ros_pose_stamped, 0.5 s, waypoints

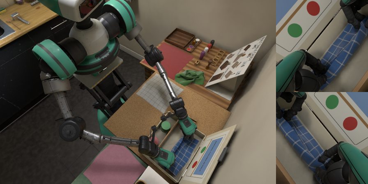R 624 -139 34, 14 0 -99, 93 35 13, 0, tips 19 44 122, 24 57 126, 3 46 124, -10 43 56, -22 42 50. L 627 35 34, 14 1 -99, -93 35 -13, 0, tips 16 -47 122, 25 -56 126, 5 -59 123, -10 -43 56, -22 -41 51. Base. Camera 631 -310 926, -39 38 -84, 77 64 -7
right_pose: {position: {x: 0.6235, y: -0.1394, z: 0.0341}, orientation: {x: 0.568, y: 0.820, z: 0.039, w: 0.060}}
right_gripper: {position: 0.0000}
right_thumb: {thumb_x: 0.0192, thumb_y: 0.0438, thumb_z: 0.1218}
right_index: {index_x: 0.0237, index_y: 0.0575, index_z: 0.1257}
right_middle: {middle_x: 0.0031, middle_y: 0.0457, middle_z: 0.1238}
right_ring: {ring_x: -0.0101, ring_y: 0.0430, ring_z: 0.0559}
right_little: {little_x: -0.0217, little_y: 0.0419, little_z: 0.0505}
left_pose: {position: {x: 0.6269, y: 0.0354, z: 0.0342}, orientation: {x: -0.571, y: 0.818, z: -0.037, w: 0.060}}
left_gripper: {position: 0.0000}
left_thumb: {thumb_x: 0.0156, thumb_y: -0.0468, thumb_z: 0.1218}
left_index: {index_x: 0.0251, index_y: -0.0558, index_z: 0.1265}
left_middle: {middle_x: 0.0054, middle_y: -0.0593, middle_z: 0.1235}
left_ring: {ring_x: -0.0100, ring_y: -0.0433, ring_z: 0.0561}
left_little: {little_x: -0.0218, little_y: -0.0415, little_z: 0.0510}
base: {forward: 0.0000, left: 0.0000, turn_left: 0.000}

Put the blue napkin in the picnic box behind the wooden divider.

right_pose: {position: {x: 0.6187, y: -0.1392, z: 0.0294}, orientation: {x: 0.570, y: 0.819, z: 0.032, w: 0.051}}
right_thumb: {thumb_x: 0.0172, thumb_y: 0.0556, thumb_z: 0.1165}
right_index: {index_x: 0.0214, index_y: 0.0457, index_z: 0.1212}
right_middle: {middle_x: 0.0051, middle_y: 0.0392, middle_z: 0.1192}
right_ring: {ring_x: -0.0101, ring_y: 0.0428, ring_z: 0.0554}
right_little: {little_x: -0.0213, little_y: 0.0419, little_z: 0.0504}
left_pose: {position: {x: 0.6214, y: 0.0354, z: 0.0294}, orientation: {x: -0.571, y: 0.819, z: -0.029, w: 0.047}}
left_thumb: {thumb_x: 0.0172, thumb_y: -0.0590, thumb_z: 0.1165}
left_index: {index_x: 0.0212, index_y: -0.0421, index_z: 0.1215}
left_middle: {middle_x: 0.0054, middle_y: -0.0547, middle_z: 0.1215}
left_ring: {ring_x: -0.0101, ring_y: -0.0432, ring_z: 0.0557}
left_little: {little_x: -0.0214, little_y: -0.0415, little_z: 0.0510}
